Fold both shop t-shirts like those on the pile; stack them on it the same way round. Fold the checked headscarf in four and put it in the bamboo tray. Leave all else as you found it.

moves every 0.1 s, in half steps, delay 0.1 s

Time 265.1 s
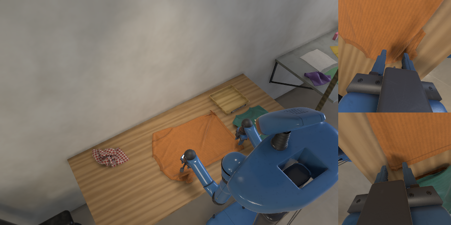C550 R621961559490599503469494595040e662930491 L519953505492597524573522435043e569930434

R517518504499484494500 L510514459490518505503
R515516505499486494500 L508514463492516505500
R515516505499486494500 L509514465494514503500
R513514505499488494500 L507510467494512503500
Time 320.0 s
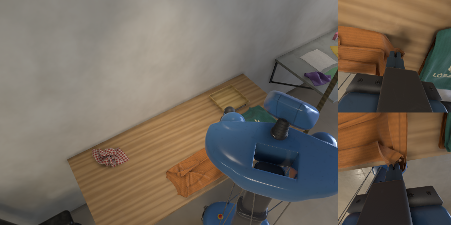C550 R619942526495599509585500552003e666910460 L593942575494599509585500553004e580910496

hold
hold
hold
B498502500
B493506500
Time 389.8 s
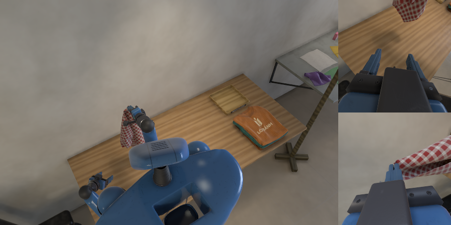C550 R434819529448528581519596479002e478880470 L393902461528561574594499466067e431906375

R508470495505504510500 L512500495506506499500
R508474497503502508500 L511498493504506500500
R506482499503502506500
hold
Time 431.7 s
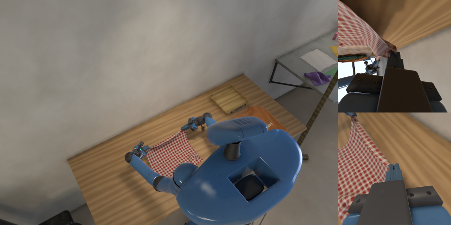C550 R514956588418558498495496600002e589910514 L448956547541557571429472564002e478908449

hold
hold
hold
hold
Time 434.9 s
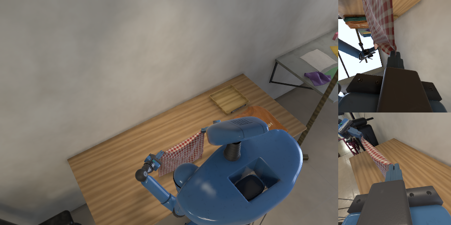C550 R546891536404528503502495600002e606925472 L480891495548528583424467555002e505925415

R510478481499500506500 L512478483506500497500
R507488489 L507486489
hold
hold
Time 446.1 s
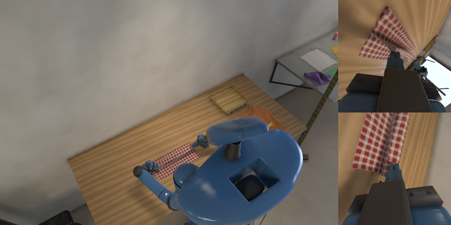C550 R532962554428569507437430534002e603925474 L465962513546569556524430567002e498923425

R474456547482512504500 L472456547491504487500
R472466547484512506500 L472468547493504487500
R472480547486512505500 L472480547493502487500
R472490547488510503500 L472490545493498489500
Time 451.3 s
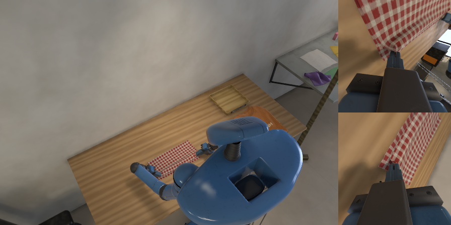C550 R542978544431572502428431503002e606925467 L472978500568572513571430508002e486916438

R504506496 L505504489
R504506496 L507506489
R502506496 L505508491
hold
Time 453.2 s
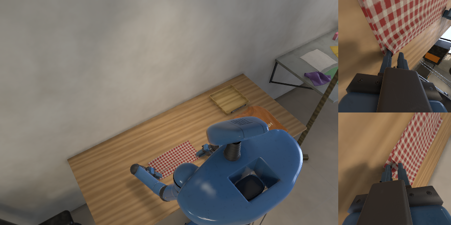C550 R544980542431572502428431503019e607925465 L471979498568572512572431505019e486916437

R522492500500500500504 L478494496500500500504
R524490500 L476490496
R524488500 L476486498
R520484500 L480482496500498502500
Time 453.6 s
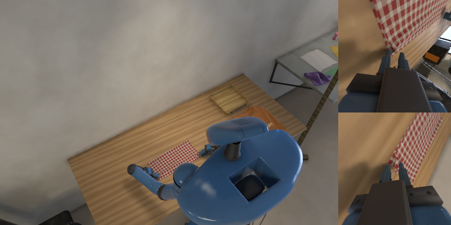C550 R549978542431572502428431503023e607925463 L466978497569572512572431505023e483915438

R518480498500500496504 L485480495501494506504
R514474499501500492500 L489476495503488512500
R510470499501500488503 L493472495504482518503
R508466497499500488500 L495466494504478520500
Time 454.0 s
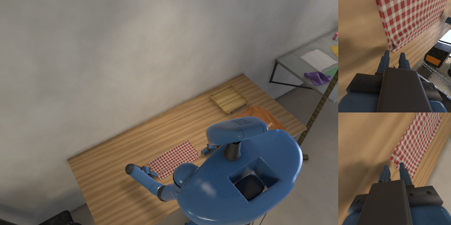C550 R553973542434575503425434503030e607925462 L462973496563576517576436509030e487918433

R508462499499500488500 L498462496506478520500
R506458499499500488500 L498456498506478520500
R502458500499500488500 L498456498504480518500
R500472500 L500472500503488510500
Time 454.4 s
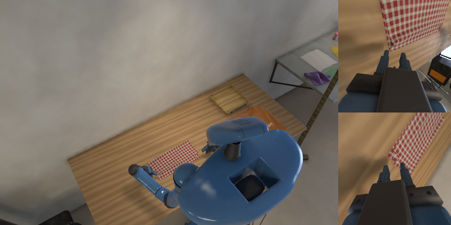C550 R555965542440580503420440504030e607925462 L461965495548583528582446519030e494921427

R500490502500500498503 L502492500502496502503
hold
hold
hold
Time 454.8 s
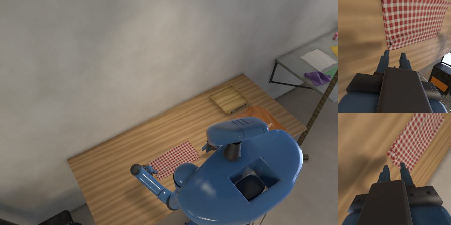C550 R555962542443582502418443504031e607925464 L462962495543585532583449523032e497922425

hold
hold
B499498503
B497494513
B494488526
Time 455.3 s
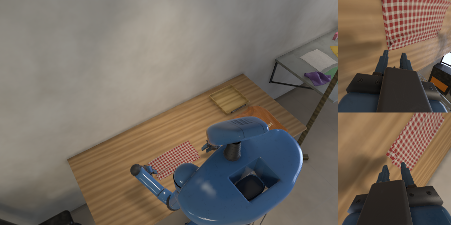C550 R554962542443582502418443503033e607925464 L461962494543585532583449524033e497922425

L502498500 B491481539
B488475550
B487470560
B486466567
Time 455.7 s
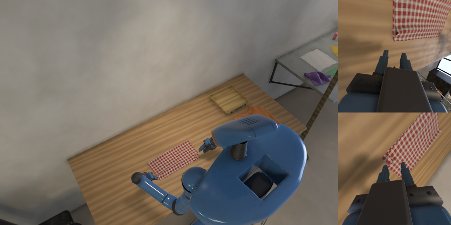C550 R549962540443582494418443492033e610925469 L463962481538585537579449534033e506922418

B485464571
B484464573
R500500500 B484464573
B485466569
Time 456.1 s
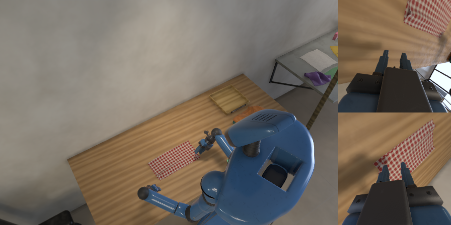C550 R540962536446582482422443475033e616925479 L469962459529585545570449551033e524922407

B487470563
B489474554
B490479543
B493485531
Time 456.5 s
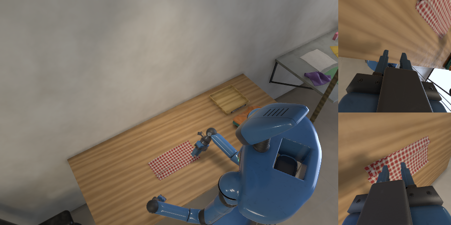C550 R534962531450582472428443461033e619925490 L478961443520585549559449563033e543922401

B496492517
hold
hold
hold
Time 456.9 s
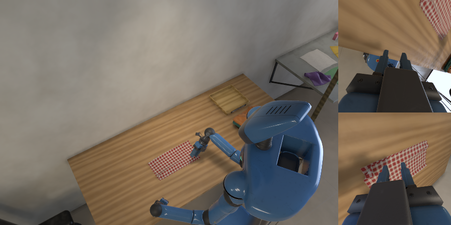C550 R533962530451582470430443458033e619925493 L481962439518585550556449565033e549922400

hold
hold
hold
R494500505502500498500 L505500514498504504500
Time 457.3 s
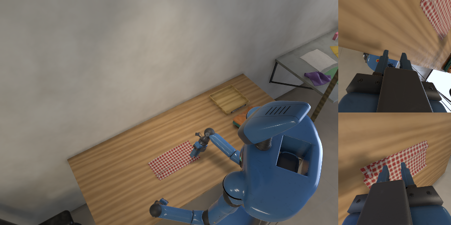C550 R533962529451582470430443458033e619925493 L481962439518585550556449565033e549922400

R485500508504500496500 L508500525497508506500
R479500510504500496500 L509500533497510508500
R479500510503500494500 L510498537495510511500
R477500514503500494500 L514500543495512511500
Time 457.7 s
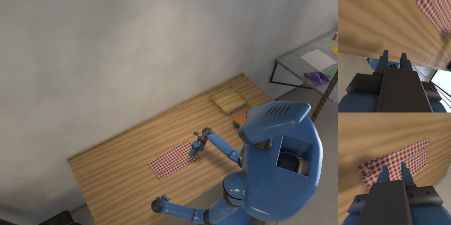C550 R529962531453584472428446457033e617925495 L482962445517587547563454563033e550922401

R475500514503500494500 L517500547495514513500
R471500515505500491500 L517500553493514515500
R467500515507500489500 L520500558493516515500
R464502518507500489500 L520502566492520517500
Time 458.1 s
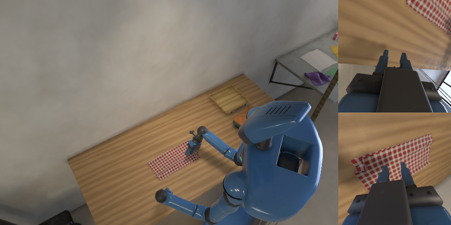C550 R523962534459588475425452455033e610925500 L486962456512590541573464558033e552923404

R462504520507500489500 L523502572492522519500
R460504522509498489500 L526500578492522519500
R458504522509498487500 L528502580490524521500
R458504520509500487500 L528502582490522521500
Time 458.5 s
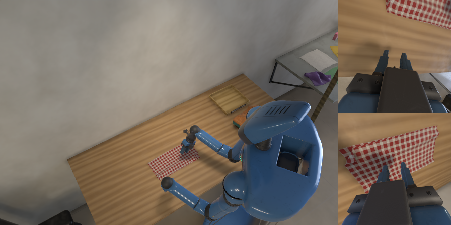C550 R514963539467592480422461451033e601923506 L491962472505594533586479546033e553923409

R456506520509500487500 L528502584492518519500
R456506520511500485500 L528508582491508513500
R458508518511500485500 L528510580493496507500
R461512516509500485500 L525512576494490503500
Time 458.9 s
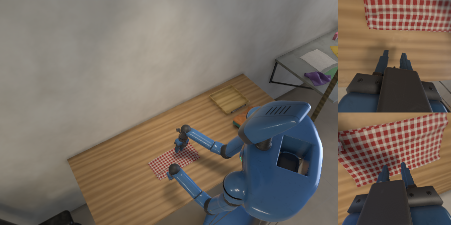C550 R505965543478597487418474449033e588919512 L497964490496597525592493538033e553921417

R465514515509500485500 L525516570496488502500
R467514513509500487500 L524518564496490502500
R469514513509500487500 L522516558496492502500
R473514511507500489500 L519516552496492500500
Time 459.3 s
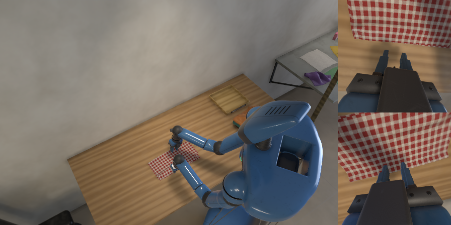C550 R497968547488599493416487448033e577914515 L503968506493598521589497546033e552918426

R477514508507500489500 L516516545496494500500
R481514508505500491500 L514514539498494502500
R482512506505500493500 L513512535498494502500
R484510506505500493500 L513510531498496500500
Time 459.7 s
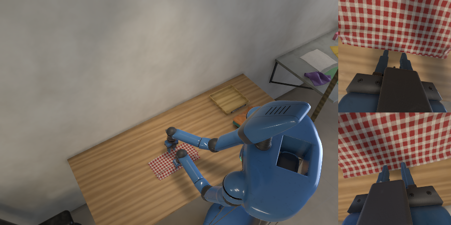C550 R492972549496600497415496447033e568908517 L506971515491598517586499551033e551914434

R488508503503500494500 L511508527498496500500
R492504503 L506504516
L502500504
hold
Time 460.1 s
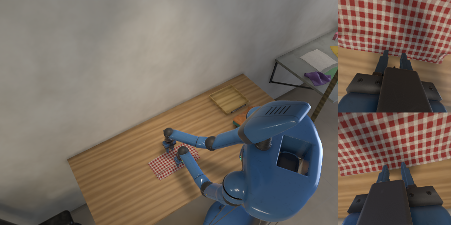C550 R489973550500600500415500447033e562904518 L508973520490598516585500552033e550912440

hold
L500500500
L500502500
R500508500 L500508500
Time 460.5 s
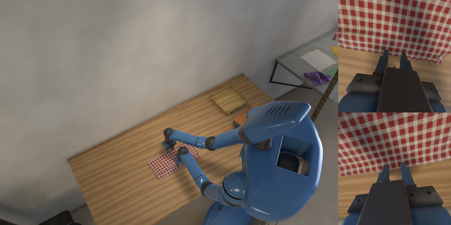C550 R490973549500600500415500447033e562904518 L508973520490598516585500552033e550912440

R500516500 L500514500
R500524500 L498522500
R500528500 L498530500
R500532500502502500500 L500532500
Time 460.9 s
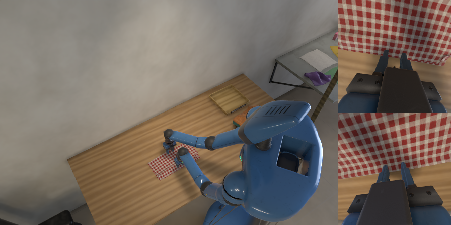C550 R490978549500600500415500447033e562903519 L507977520490598516585500552033e550912440

R500532500 L500530502
R500526500 L500526502
R500518500 L500518500
R500508500 L500508500502500502500
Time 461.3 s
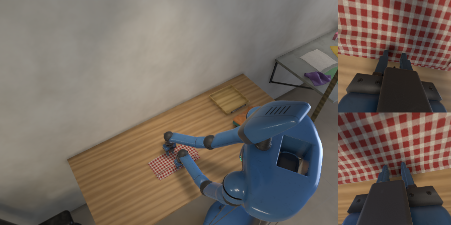C550 R490984549500600500415500448033e560902519 L507983521490598516585500552033e549911441

L500506498
hold
hold
R500502500500500500496 L500508498498500498496
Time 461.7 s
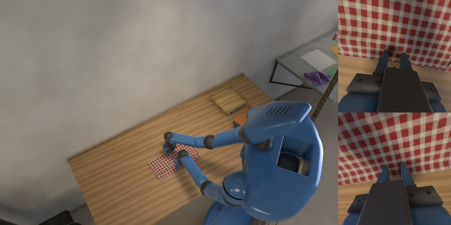C550 R490984549500600501415500448033e559901519 L507983521489598517585500552033e549911441

hold
L500506498500500500500
hold
hold
